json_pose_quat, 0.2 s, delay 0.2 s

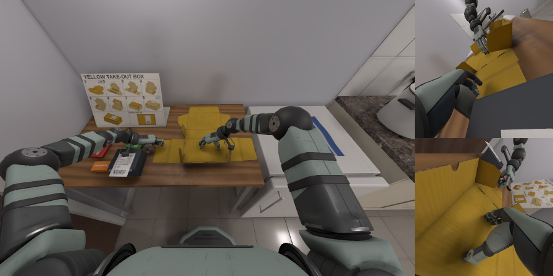R 549 -15 13, -1 3 -100, 13 99 2, 81, tips 13 -7 103, 18 89 104, 3 90 105, -11 90 102. L 543 267 13, -4 -28 -96, -42 88 -24, 32, tips 13 -9 91, 13 -70 92, 5 -37 63, -9 -33 55. Base. Head 0 52. Camera 127 1 633, 62 0 -78, 0 -100 0
{"right": {"position": [0.549, -0.015, 0.013], "rotation": [0.007, -0.064, -0.998, -0.013], "gripper": 0.081, "thumb": [0.013, -0.007, 0.103], "index": [0.018, 0.089, 0.104], "middle": [0.003, 0.090, 0.105], "ring": [-0.011, 0.090, 0.102]}, "left": {"position": [0.543, 0.267, 0.013], "rotation": [0.048, 0.208, -0.968, 0.134], "gripper": 0.032, "thumb": [0.013, -0.009, 0.091], "index": [0.013, -0.070, 0.092], "middle": [0.005, -0.037, 0.063], "ring": [-0.009, -0.033, 0.055]}, "base": [0.000, 0.000, 0.000], "head": [-0.001, 0.900]}

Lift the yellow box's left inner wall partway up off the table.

{"right": {"position": [0.545, -0.017, 0.001], "rotation": [0.016, -0.060, -0.998, -0.001], "thumb": [0.009, -0.005, 0.103], "middle": [0.005, 0.089, 0.106]}, "left": {"position": [0.544, 0.267, 0.002], "rotation": [0.050, 0.208, -0.968, 0.133], "index": [0.013, -0.069, 0.092], "middle": [0.006, -0.036, 0.063]}, "head": [-0.002, 0.897]}
